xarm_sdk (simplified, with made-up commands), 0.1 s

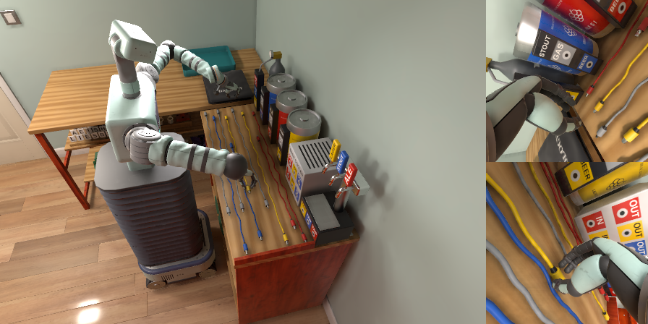R 427 -162 21, 6 -32 -95, 100 1 6, 20, tips 13 23 105, 20 55 105, 5 55 105. L 466 357 172, 0 32 -95, -100 2 0, 20, tips 13 -23 104, 20 -55 105, 5 -56 105. Base. Camera 206 -1023 1114, 15 67 -72, 97 -23 -1
right.set_servo_cartesian([427.3, -162.4, 20.8, 176.2, 18.5, 89.3])
right.set_gripper_position(207)
right.move_thumb(12.7, 23.2, 104.5)
right.move_index(19.7, 55.4, 105.3)
right.move_middle(5.3, 55.4, 105.0)
left.set_servo_cartesian([465.8, 356.9, 172.3, 179.8, 18.4, -91.3])
left.set_gripper_position(207)
left.move_thumb(12.7, -23.1, 104.1)
left.move_index(19.7, -54.9, 105.2)
left.move_middle(5.4, -55.8, 105.4)
base.move(0.0, 0.0, 0.0)

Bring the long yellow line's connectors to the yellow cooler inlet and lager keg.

right.set_servo_cartesian([429.3, -161.9, 18.5, 176.2, 18.5, 89.4])
right.set_gripper_position(208)
right.move_thumb(13.2, 23.4, 104.2)
right.move_index(19.7, 55.6, 105.3)
right.move_middle(5.3, 55.2, 105.1)
left.set_servo_cartesian([465.6, 356.9, 172.5, 179.8, 18.4, -91.3])
left.set_gripper_position(208)
left.move_thumb(12.7, -23.0, 104.2)
left.move_index(19.7, -55.1, 105.3)
left.move_middle(5.4, -55.8, 104.8)
